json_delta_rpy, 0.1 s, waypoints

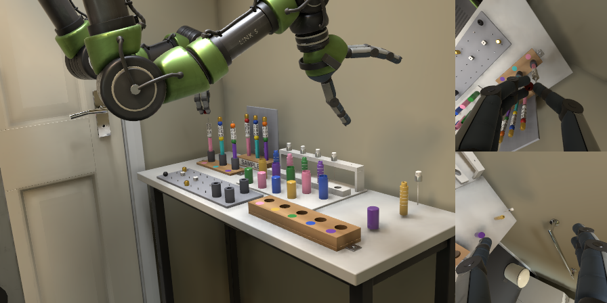R 579 -348 299, 78 -24 -58, 47 -39 79, 126, tips 0 -75 146, 12 74 147, -12 74 147. L 643 359 191, 5 -2 -100, 72 70 2, 4, tips 0 11 146, 12 -10 146, -12 -11 147. Base. Camera -174 -952 416, 55 80 -24, 81 -58 -7

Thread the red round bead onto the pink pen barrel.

{"right": {"position": {"x": -0.6, "y": 0.0, "z": 0.3}, "index": {"index_x": 0.0, "index_y": -0.1, "index_z": 0.0}, "middle": {"middle_x": 0.0, "middle_y": -0.1, "middle_z": 0.0}}, "left": {"position": {"x": 8.4, "y": 1.4, "z": 2.0}, "rotation": {"roll": 0.0, "pitch": -0.2, "yaw": 0.0}, "grip": 0.00, "thumb": {"thumb_x": 0.0, "thumb_y": -4.3, "thumb_z": -1.6}, "index": {"index_x": 0.0, "index_y": 3.5, "index_z": -1.4}, "middle": {"middle_x": 0.0, "middle_y": 4.3, "middle_z": -1.4}}, "base": {"forward": 0.0, "left": -0.3, "turn_left": 0.0}}
